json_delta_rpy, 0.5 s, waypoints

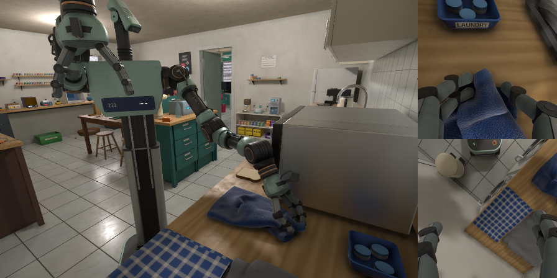R 622 13 1330, 0 0 -100, 0 100 0, 126, tips 0 -75 146, 12 74 147, -12 74 147. L 706 497 940, 63 22 -75, 49 -86 16, 39, tips 0 28 145, 12 -29 146, -12 -27 146. Camera 1132 167 1347, -94 19 -29, 21 98 -3

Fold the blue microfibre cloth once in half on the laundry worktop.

{"right": {"position": {"x": 0.9, "y": -0.5, "z": -0.4}, "rotation": {"roll": 0.0, "pitch": 0.1, "yaw": 0.0}}, "left": {"position": {"x": -3.4, "y": -4.7, "z": -7.2}, "rotation": {"roll": 11.0, "pitch": 5.2, "yaw": -10.3}, "grip": 0.25, "thumb": {"thumb_x": 0.0, "thumb_y": -5.6, "thumb_z": -0.5}, "index": {"index_x": 0.0, "index_y": 4.0, "index_z": -0.5}, "middle": {"middle_x": 0.0, "middle_y": 3.2, "middle_z": 0.1}}}
